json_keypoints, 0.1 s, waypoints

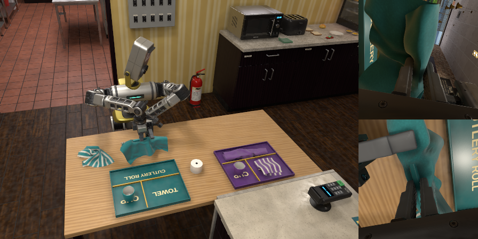R 480 -33 153, -4 1 -100, 100 0 -4, 8. L 479 31 134, 100 0 -4, 4 0 100, 16. Base. Camera 1707 -229 1178, -77 26 -58, 29 95 4
{"right": {"points": [484.7, -34.0, 272.6, 466.3, -33.0, 153.2, 494.1, -32.9, 152.2]}, "left": {"points": [359.1, 31.2, 138.9, 479.7, 30.7, 152.7, 478.3, 30.9, 116.3]}, "base": [0.0, 0.0, 0.000]}

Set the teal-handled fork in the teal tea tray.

{"right": {"points": [484.9, -33.3, 274.4, 467.6, -33.0, 155.0, 492.8, -32.9, 154.0]}, "left": {"points": [359.2, 31.6, 140.4, 479.8, 31.6, 151.1, 478.4, 31.6, 119.3]}}
